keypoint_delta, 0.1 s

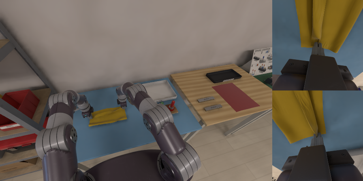R -104 801 534, 0 100 3, -20 -3 98, 2. L -372 811 444, 0 100 -3, 20 -3 -98, 2. Base. Camera 827, 0 74 67, 100 0 0

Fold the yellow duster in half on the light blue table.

R501497498500499496498499505 L499497500500500505502499496 B500500500
